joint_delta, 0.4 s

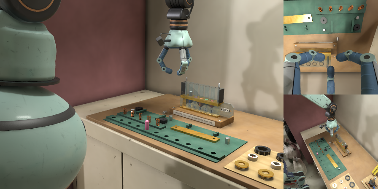R joints -6 36 94 -1 43 -53, 515 51 149, -1 0 -100, 51 86 -1, 31, tips 0 -24 132, 20 11 132, -20 12 132. Torso joints 275. Base. Camera -265 -565 341, 68 68 -26, 71 -70 1

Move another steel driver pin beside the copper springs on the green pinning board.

R467527542494432918502t500499500i501500500m499501500 B500500500
